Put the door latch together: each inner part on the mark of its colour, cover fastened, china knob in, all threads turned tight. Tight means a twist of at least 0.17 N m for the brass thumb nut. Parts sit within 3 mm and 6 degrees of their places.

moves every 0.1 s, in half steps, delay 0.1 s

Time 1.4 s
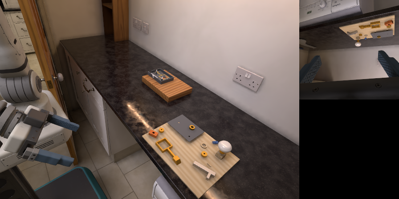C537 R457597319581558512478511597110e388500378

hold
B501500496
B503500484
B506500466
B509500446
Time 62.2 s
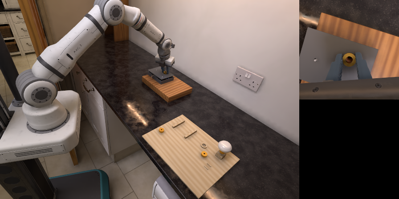C537 R536641505519594528584500446024e462540436

R498512499
hold
hold
R500502500500500500512
hold
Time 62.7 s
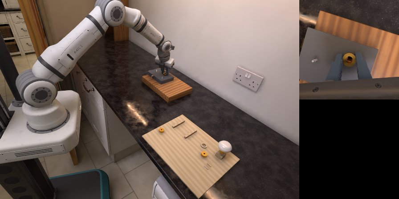C537 R536643505518594529584500446024e463541437

hold
hold
hold
hold
R495478491
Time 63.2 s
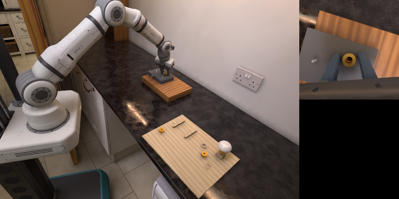C537 R536643505518594529584500446036e463541437

R492454483
R491438467499496497500
R492440452495492496500
R495460431491484491500
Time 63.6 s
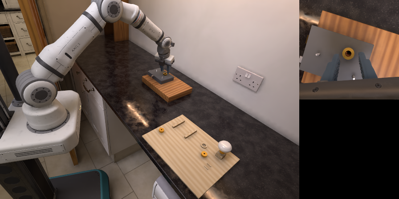C537 R534636502519594529585499447036e460535433

R494478415486476487505
R494490404483472485500
R495492403483470485500
R495492403483470485500
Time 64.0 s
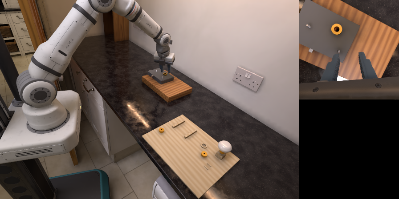C537 R533630485523594524591488461040e455526425

R494492400482470487500
R493494397483470490500
R492498395482470491500
R493498393484468492500
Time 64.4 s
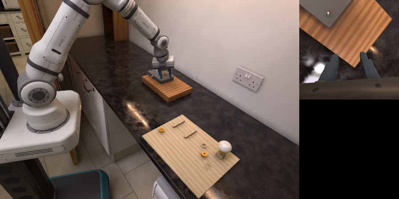C537 R532628464527595518596475485041e451518415

R492500392483468494500
R492500392482468496500
R492502392483468499500
R492502395484468501500
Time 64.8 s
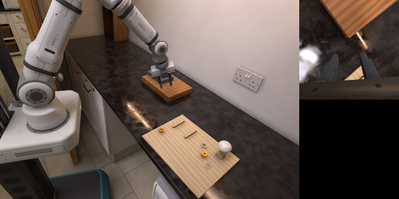C537 R530628441528595513595470511041e447513405

R492504396484468506500
R490504400484468510500
R489506406484468515500
R489508411485470517500
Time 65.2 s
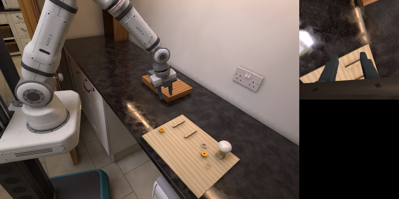C537 R528629419522597508590476535041e447511397

R489512415486472520500
R489524420491472520500
R490540424491474518500
R492562438493482514500
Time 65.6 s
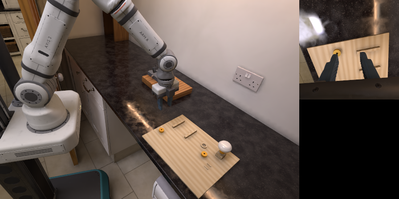C537 R525632401508600503583492556041e451513391

R496574458496490509500
R498566477
R499548488499498502500
R497524496
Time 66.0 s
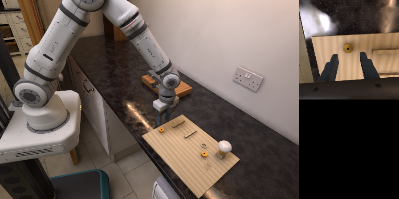C537 R524646391500600500577500563041e460519388

hold
hold
hold
R500500500
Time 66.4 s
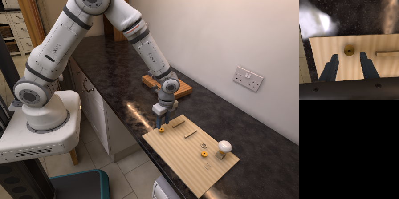C537 R524649391500600500577500564041e462521388

hold
R502502501
hold
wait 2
R497518501
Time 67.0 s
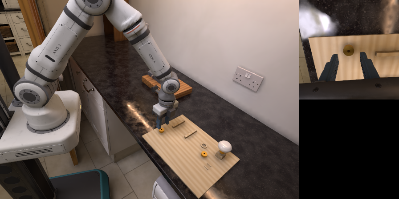C537 R524649391500600500577500564041e463521388

R496538503
R497544501
R500536500
R498520499
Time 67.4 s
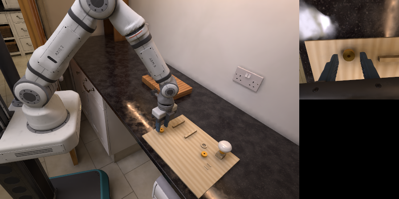C537 R524655391499600500577500564041e466524388

hold
hold
R500498500500500500460
hold
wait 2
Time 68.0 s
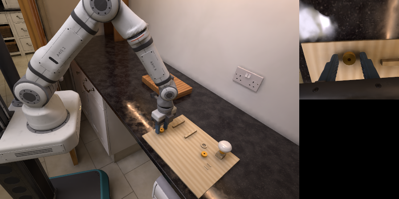C537 R524658391500600500577500564041e468525388

hold
R500500500
hold
hold
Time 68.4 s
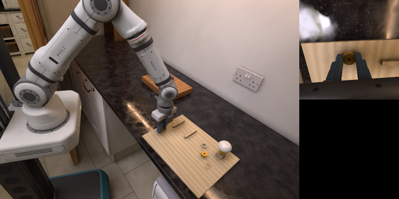C537 R524658391500600500577500564023e468525388

hold
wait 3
R499472502
R500444504
R499420506
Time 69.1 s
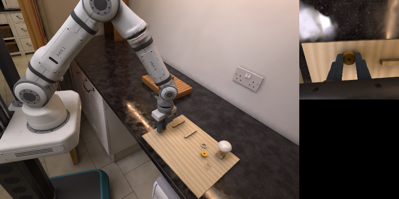C537 R524656391499600500577500564022e467524388

R499410511501500498500
R502408523500494496500
R503414537502488492500
R505438555502480486500
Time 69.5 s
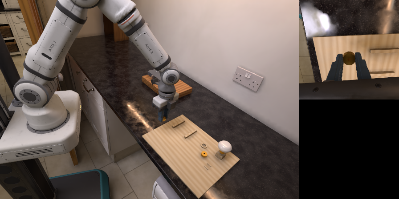C537 R524638394502600500576499565022e456516389

R508464568505474480500
R508484577504468478500
R509490579504468478500
R507492583501466479500
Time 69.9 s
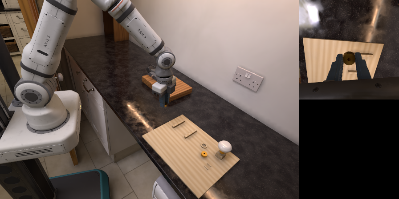C537 R525629407514599504563488577022e447511393

R507494588500466480500
R507494592499464484500
R507496596499464488500
R506496600498462490500
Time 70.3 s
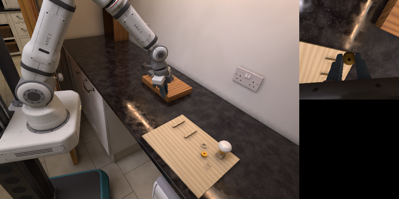C537 R527628426526596508539482590022e445511399

R502498603496462494500
R502498603495462496500
R503502601494462499500
R502504598492462503500
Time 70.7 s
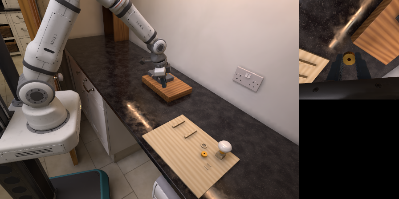C537 R528627447528595513512483598022e447513407

R501504596488462506500
R500504589487464509500
R499506581486466511500
R498508574486468515500
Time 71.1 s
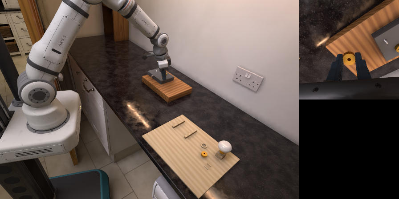C537 R529628467521597512486491599022e451520418

R497508572485470517500
R498508570485472517500
R499510564488474516500
R498516550492480512500
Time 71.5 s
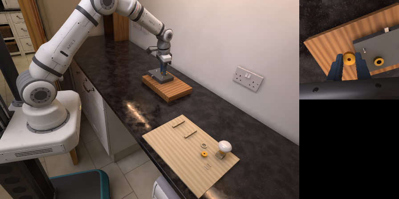C537 R528630483507600504465499594022e458531429

R499520535497490507500
R500514520498496504500
R500508509
hold
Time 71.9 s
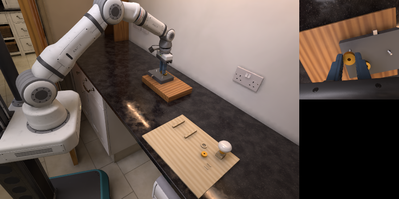C537 R528634491500600500456500590022e462539436

hold
hold
hold
R502512501
R505524503
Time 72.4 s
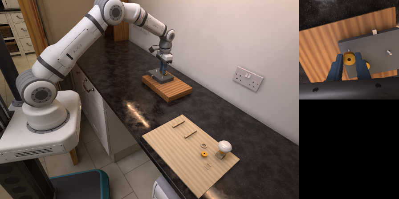C537 R528634491500600500456500590022e462540436

R505530503
R502526501
R499522497
R500520500
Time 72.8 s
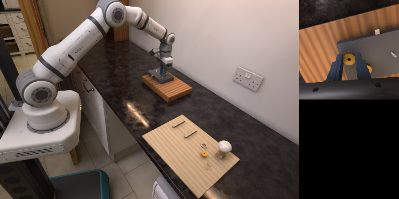C537 R529639492500600500456500590022e464542438

R500514500
hold
hold
R500502500500546500504
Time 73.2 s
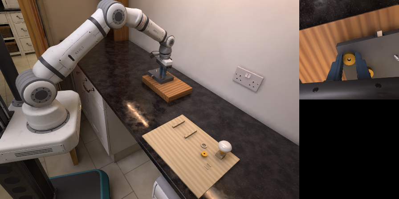C537 R529642492500600500456500590022e464543438

R500502500500592500500
R500502500501614498500
R500502500501616498500
R500502500500618500500
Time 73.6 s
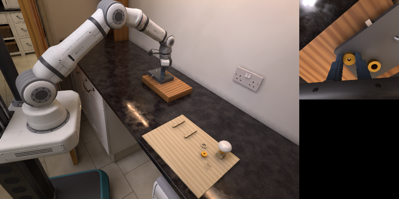C537 R529642492500600500506500600022e464543438

R500502500500618500500
R500502500500616500500
R500502500500616500500
R500502500500618500500
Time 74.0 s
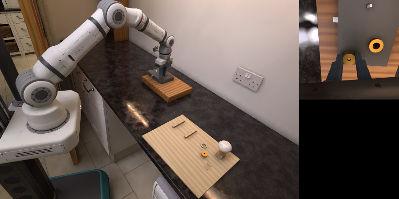C537 R529642492500600500578500562022e464543438

R500500500500618500500
R500500500501616498500
R498500499501616498500
R498500499501616498500
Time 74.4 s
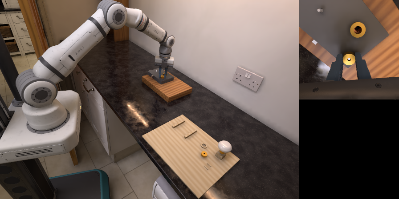C537 R529642492500600500599500483022e464544438

R498500499500616500500
R498500499500616500500
R498500499500616500500
R498500499500614500500
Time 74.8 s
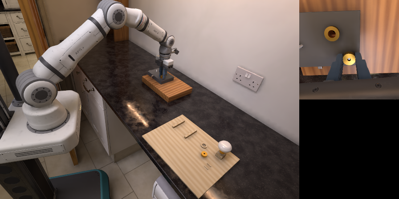C537 R529642492500600500553500415022e464543438

R498500499500614500500
R498500499501616498500
R498500499501616498500
R498500499500616500500
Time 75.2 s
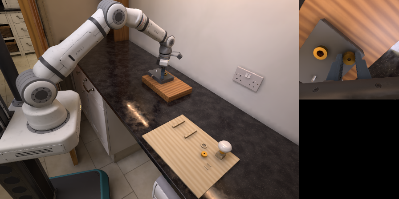C537 R529642492500600500473500404022e464543438

R497500501502616501500
R497500501503616499500
R499500502500616500500
R499500502500616500500
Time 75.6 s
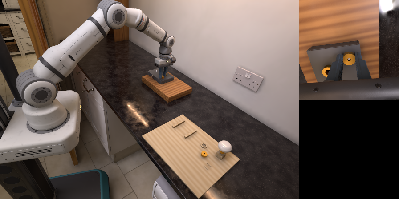C537 R529642491500600500410500456022e464543438

R499500502501616498500
R499500502501614498500
R500500500501608498500
R500500500501570498500
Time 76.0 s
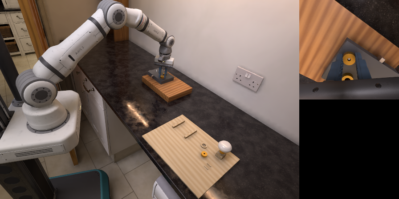C537 R529642491500600500407500537022e464544438

hold
hold
R500500500500500500500
hold
hold
R500500500500500500510
R500500500500500500509
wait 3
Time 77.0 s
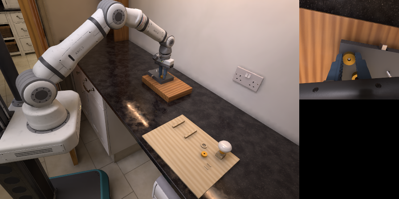C537 R529642491500600500423500563022e464544438

hold
hold
hold
R500498500500492500500
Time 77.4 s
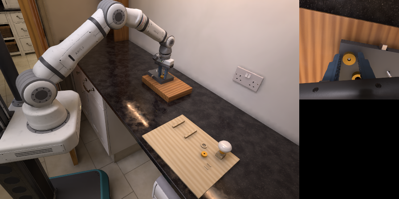C537 R529642492500600500423500563031e464544438

R500500500500454500500
R500500500500412500500
R498500499500390500500
R498498499500384500500
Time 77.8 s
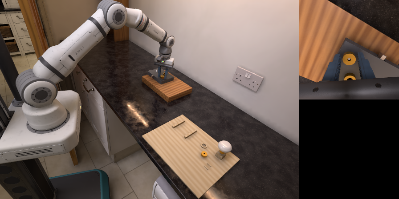C537 R529642492500600500403500526031e464544438

R500498500500384500500
R500500500500384500500
R500500500500384500500
R500500500500384500500
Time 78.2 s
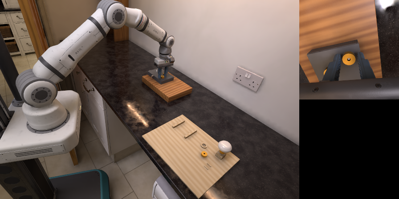C537 R529642491501600500416500445031e464543438

R500498500500386500500
R500500500499386502500
R500498500497384501500
R500500500500384500500
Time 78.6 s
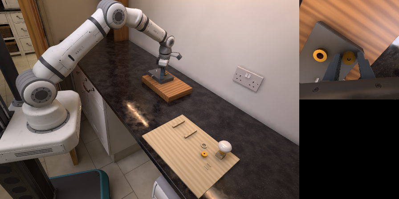C537 R529642492500600500484500401031e464543438

R498500499500384500500
R498500499500386500500
R500498500500384500500
R500498500500384500500
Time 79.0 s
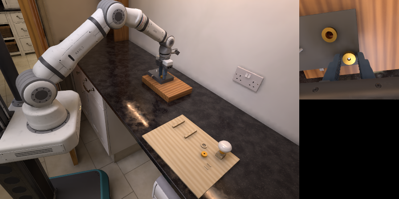C537 R529642492500600500562500422031e464543438

R500500500500384500500
R500500500498386499500
R500500500498386499500
R500498500500384500500
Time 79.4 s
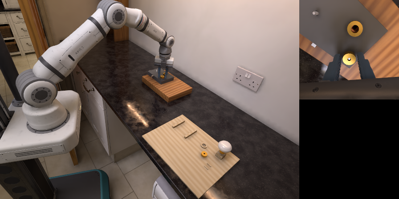C537 R529642492501600500600499494031e464543438

R500500500500384500500
R500500500500384500500
R500500500500384500500
R500498500500384500500
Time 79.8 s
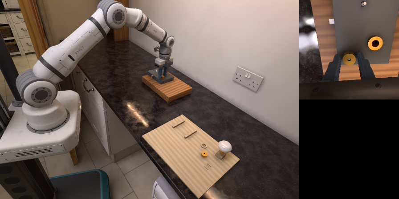C537 R529642492500600500571500570031e464543438

R500498500498386499500
R498500499498392499500
R498500499500430500500
hold
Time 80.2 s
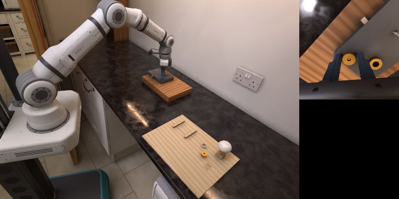C537 R529642492501600500501500600031e464543438

hold
R500500500500500500485
hold
hold
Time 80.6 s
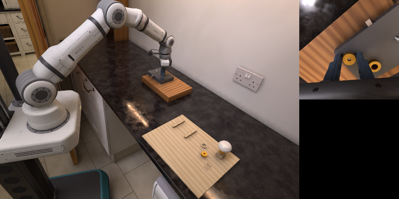C537 R529642492501600500496500600025e464543438

hold
R500500500500508500500
R500500500500546500500
R500500500500590500500
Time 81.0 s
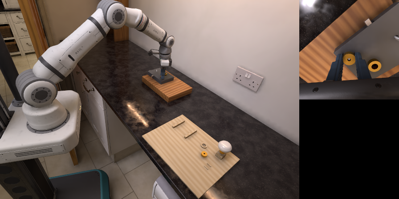C537 R529642492501600500501500600023e464543438

R500500500500612500500
R500500500500614500500
R500500500500614500500
R500500500500616500500
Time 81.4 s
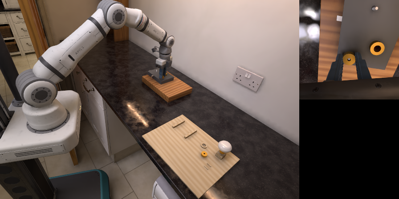C537 R529642492500600500572500570022e464544438

R500498500500616500500
R500498500501616498500
R500498500501616498500
R498498499501616498500
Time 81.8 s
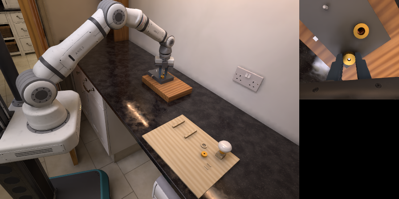C537 R529642492500600500600500493022e464544438

R498498499501616498500
R498498499500616500500
R498498499500616500500
R498498499500614500500
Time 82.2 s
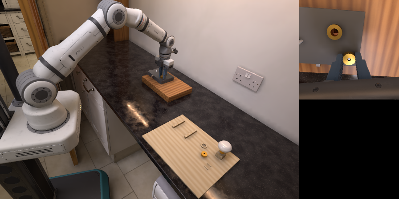C537 R529642492500600500562500421022e464543438

R498498499500614500500
R498498499500616500500
R498498499501616498500
R498498499501616498500
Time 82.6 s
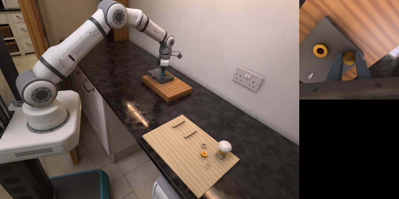C537 R529642492500600500483500401022e464544438

R498498499500616500500
R498498499500616500500
R498498499501616498500
R500498500501616498500
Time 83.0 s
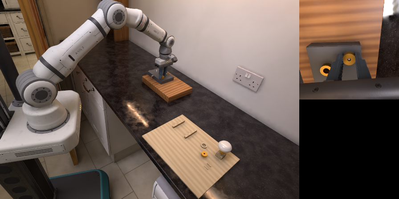C537 R529642492500600500415500447022e464544438

R500498500501614498500
R500498500501614498500
R500498500501616498500
R500498500501608498500
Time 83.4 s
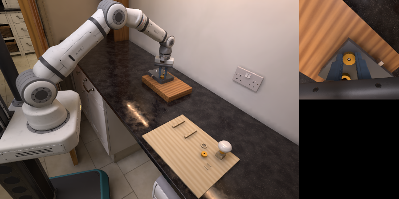C537 R529642491500600500404500526022e464544438

R500498500501570498500
hold
hold
hold
